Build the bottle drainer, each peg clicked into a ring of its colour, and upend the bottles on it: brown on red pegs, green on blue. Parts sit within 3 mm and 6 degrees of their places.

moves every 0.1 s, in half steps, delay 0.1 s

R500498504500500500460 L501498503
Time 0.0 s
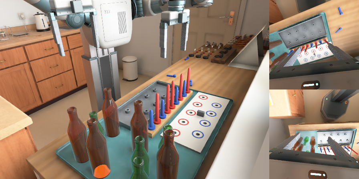C528 R449545417500600500575500566128e366462434 L541561448500600500575500566128e589507518

R499502506504502495460
R500508509511504485460
R499514513519508476462 L498498504
R500518515527510468500
R503520519529510465500
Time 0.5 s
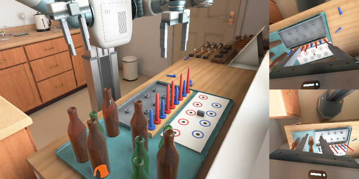C528 R449547419512599510576485563050e358473433 L541561448500600500575500566128e589507517

R506522520531508465500
R513520525531508465500
R518518528531508465500
R521516531531508464500
R525514533529508463500
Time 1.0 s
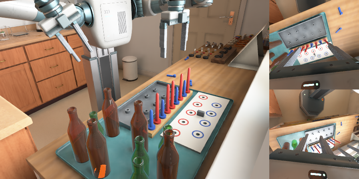C528 R451551423538587530571452550050e345502431 L541561448500600500575500566128e589507518

R529512534531506464500
R534508537531506464500
R538498528525506472500
R540488513515506485500
R530478491500506504500
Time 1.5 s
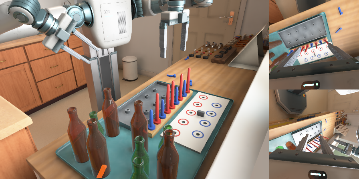C528 R459553429558568544559427535050e343527431 L541561448500600500575500566128e589507518

R518474473487506519500e525310493
R506472461480506531500e544310495
R502470455476506535500
R502468451474504539500
R502468451472504540500
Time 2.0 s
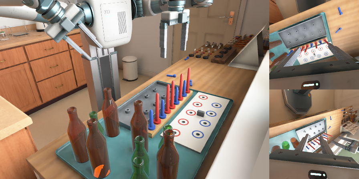C528 R461547421544584532574446540050e351488430 L541561448500600500575500566128e589507518

R499470452472504540500
R499476454472506540500
R498484455473506541500
R496496459473504541500
R496510463474504539500
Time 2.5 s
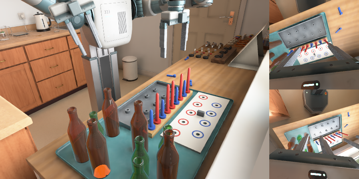C528 R461543410517598512587479545050e371461432 L541561448500600500575500566128e589507517

R494526473477504533500
R494530484482504525500e568466495
R493522495489502515500e539488491
hold
hold
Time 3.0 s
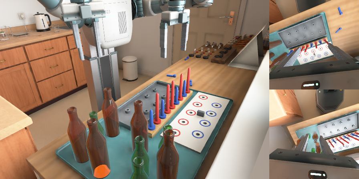C528 R460548406500600500589500545050e383453432 L541561448500600500575500566128e589507517

R500498504
hold
hold
R499498502
R496496500
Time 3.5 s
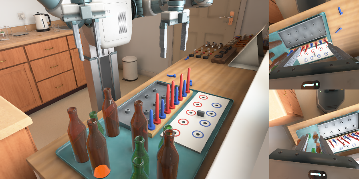C528 R460548406500600500589500545050e383453432 L541561448500600500575500566128e589507517

R490494498498502499500
R484490497498504499500
R478488495499506497500
R475488493499508497500
R469486491497510497500
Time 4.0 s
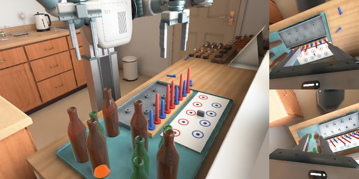C528 R456547404501600500591499542050e379454433 L541561448500600500575500566128e589507517

R465486489496510498500e470504513
R461484489497512497500e467506516
R456484490499512497500
R452484490500514496500
R450484489500514496500
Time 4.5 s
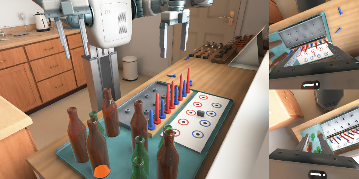C528 R448544401504600498594497534050e370456437 L541561448500600500575500566128e589507518

R448486490500516496500
R445488491500516496500
R444492493500516496500
R445494496501516494500
R446498498501516492500
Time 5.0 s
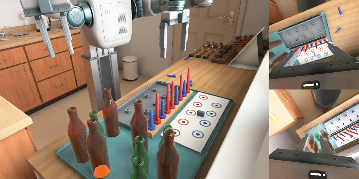C528 R436542399508600498597493523050e357463441 L541561448500600500575500566128e589507518

R448502499503516493500
R450506500503516493500
R454510501505516493500
R457514503506514492500e451560507
R462518507507512490500e453570503
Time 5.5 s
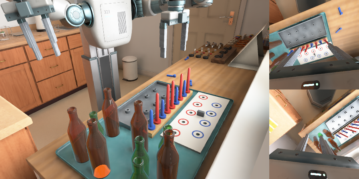C528 R426544398515599500598486510050e345473445 L541561448500600500575500566128e589507518

R468520508507510490500e457576499
R476524509508510491500e464574497
R484526511508508492500e474576491
R491528511508506492500e480576487
R499528513508504492500e484580482
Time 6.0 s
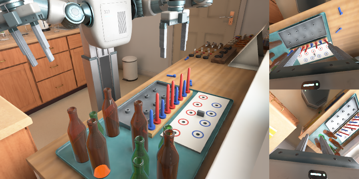C528 R421550399522597504597478503050e336490445 L541561448500600500575500566128e589507518

R506528511508502492500e491582476
R515528511510500493500e498584471
R519526511510498493500e506584466
R526524511507496494500e514580463
R532520512507494494500e520574461
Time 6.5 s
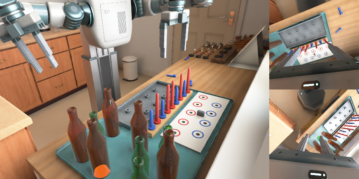C528 R423556401528595510596472501050e335506441 L541561448500600500575500566128e589507518

R538518512506492496500e528566456
R544514510505490498500e534560454
R545512511503488499500
R548508510502488501500
R549504513501486503500e548540451 Le496502498
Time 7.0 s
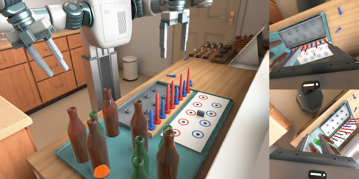C528 R432559403529595516595470507050e341518432 L541561448500600500575500566128e589507518

R550502511499486502500e553534449
R550498511497484503500e553520453 Le497504497
R550498511496484505500e557516451
R548492510495484507500e558508451
R546490509494484508500e559500456 Le497504497
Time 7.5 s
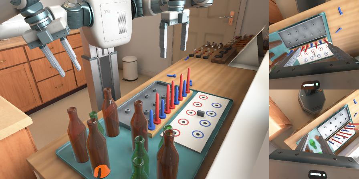C528 R443560404524596517595473518050e352523422 L541561448500600500575500566128e589508518

R544488510494484508500e559494456
R540486509492484509500e556490461
R536484507492484509500e555486465 Le497500497
R532482507492484509500e553484469
R530480507492486509500e551478472
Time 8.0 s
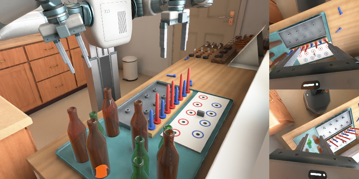C528 R451557405515598514593481531050e364521414 L541561448500600500575500566128e589508517

R528478506489488510500e546478474
R524478504489490510500e545472478
R523478503490490509500e541474481
R519478502490492509500e538474484
R516480503490492509500e532476486
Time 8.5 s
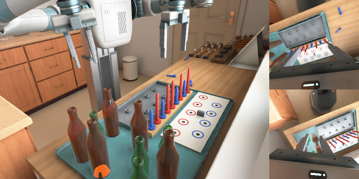C528 R457553406507599508591490539050e373515410 L541561448500600500575500566128e589508517

R514482502490494509500e532476488
R512482503492494508500e526480490
R510482502493494506500e526482492
R507484503494496504500e520486494
R505488502494496504500e518486495
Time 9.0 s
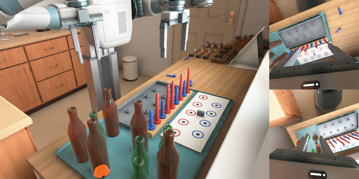C528 R459550405502600502590498544050e378510408 L541561448500600500575500566128e589508517

R505490502e515488496
hold
hold
hold
hold
hold
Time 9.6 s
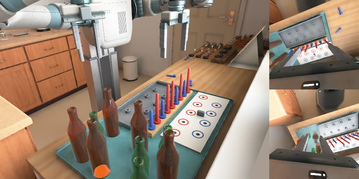C528 R460549405500600501589499545050e379509408 L541561448500600500575500566128e589508517

R500496504
R499494506
R499494506499500502500
R499496506
hold
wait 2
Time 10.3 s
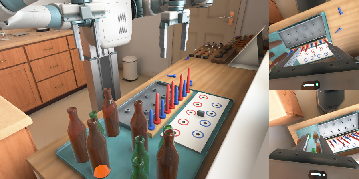C528 R460548406500600500589500545050e380508408 L541561448500600500575500566128e589508517

B500498501
B501491504
B502480509
B504468514
B505457518
B506448522
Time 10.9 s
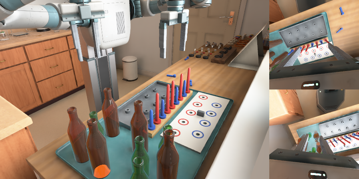C528 R459548400499600500588501547050e377509396 L538561445500600500573500568128e582508513

B506442525
B507439527
B508438527
B508439527
B507443525
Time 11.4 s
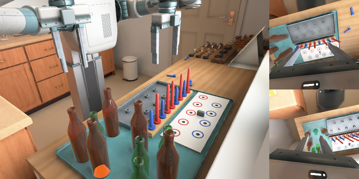C528 R452548377500600500583500555050e373508366 L528561429500600500566500575128e565508502

B506449522
B505458518
B503468514
B502480509
B501491504
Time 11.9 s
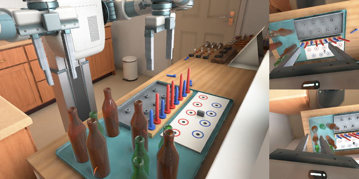C528 R450549360500600501579500561050e372508346 L522561417500600500561500579128e556508494

hold
hold
hold
hold
hold
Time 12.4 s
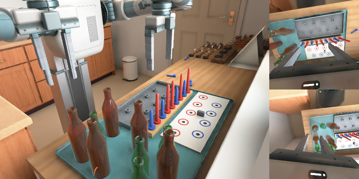C528 R451548360500600500579500561050e372508346 L522561417500600500561500579128e555508494

hold
hold
hold
hold
hold
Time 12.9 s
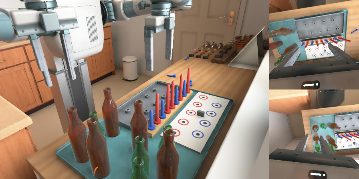C528 R450548359500600500579500561050e372508345 L522561417500600500561500579128e555508494

hold
L514514502500500500460
L534532502500500500460
L557558499500500500460
L573572497500500500460
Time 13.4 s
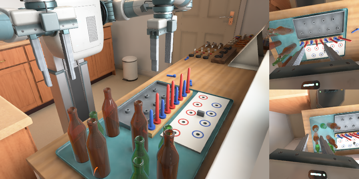C528 R450548359500600500579500561050e372508345 L526566416500600500561500579082e556511495

L580582496500500500460
L585584496498500499488
L583584495
L583586495
L585584496
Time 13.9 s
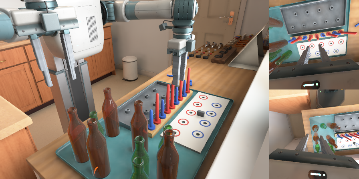C528 R450548359500600500579500561050e371508345 L544584415499600500561500579040e559522499

L585584496
L584584498
L580584498
L564574498
L549560498
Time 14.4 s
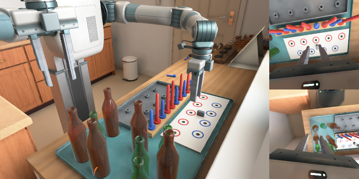C528 R450548359500600500579500561050e371508345 L562602413499600500561500579040e558531499

L529538499
L515518500
hold
L501500503
hold
hold
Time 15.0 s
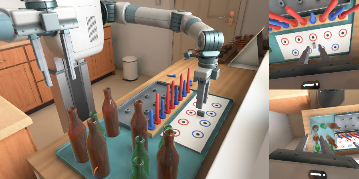C528 R450548359500600500579500561050e371508345 L566608413500600500561500579040e558534498

hold
hold
hold
L498496504
L498496505
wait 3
L499520502
L501544503
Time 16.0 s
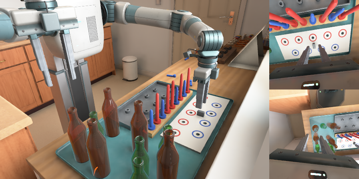C528 R450548359500600500579500561050e371508345 L565607413500600500561500579040e558534499

L499562502
L502560501
L500540500
L499520502
hold
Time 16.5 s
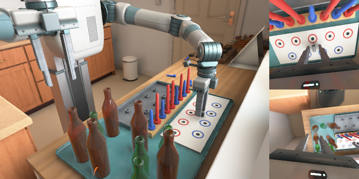C528 R450548359500600500579500561050e371508345 L566619413500600500561500579040e556540497

hold
L498498504500500500460
hold
hold
hold
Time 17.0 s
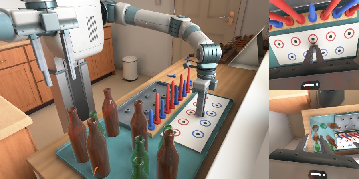C528 R450548359500600500579500561050e371508345 L566619413500600500561500579013e556540498

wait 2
L499468502
L499436502
L500398500
L498376504
L498368504
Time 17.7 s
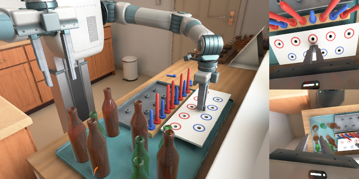C528 R450548359500600500579500561050e371508345 L566606413500600500561500579013e558533498

L500366504
L498370505500496500500
L493374506500488500500
L484394511500476500500
L478420516500464500500
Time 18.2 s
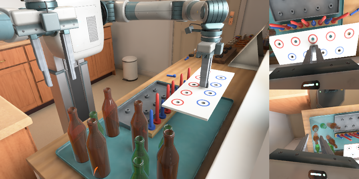C528 R450548359500600500579500561050e371508345 L565579413500600500556500583013e559518499

L472448518500456500500
L471466520500452500500
L470478519499452502500
L471484520500452500500
L471490522500454500500
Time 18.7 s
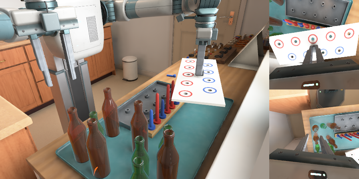C528 R450548359500600500579500561050e371508345 L559572417500600500523500597013e560514502

L469492521500454500500
L469494521499452502500
L470494519499452502500
L471496520500452500500
L471496520500454500500
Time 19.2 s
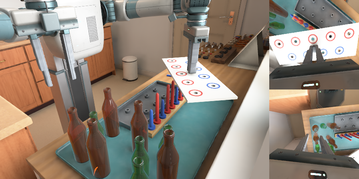C528 R450548359500600500579500561050e371508345 L552571421500600500487500599013e561514505

L470496519500452500500
L470496519500452500500
L470496519500452500500
L471496520500454500500
L470496519499454502500
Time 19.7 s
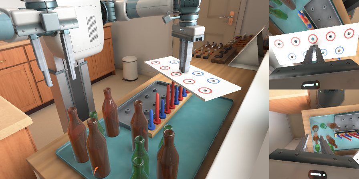C528 R450548359500600500579500561050e371508345 L546571424500600500453500588013e562514507

L471496520499452502500
L469496521499452502500
L469496521500452500500
L470496519500454500500
L470496519500452500500
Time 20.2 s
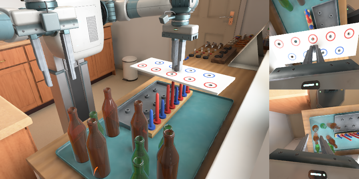C528 R450548359500600500579500561050e371508345 L540571428500600500424500565013e563514510

L470496519500452500500
L471496520500452500500
L471496520500454500500e500490504
L471496520500454500500
L471496520500452500500
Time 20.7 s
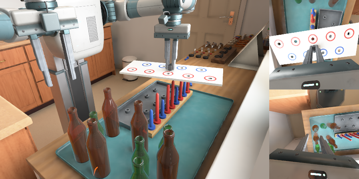C528 R450549359500600500579500561050e371509345 L534572431500600500406500534013e563512511

L470494519499452502500
L470494519499452502500
L470496519499454502500
L471496520500454500500
L471496520500452500500
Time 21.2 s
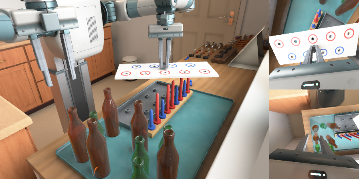C528 R450548359500600500579500561050e372509345 L527571435500600500400500498013e564511512

L469496521500452500500
L469496521500452500500
L469498521500454500500
L471498520500454500500
L471500520500454500500
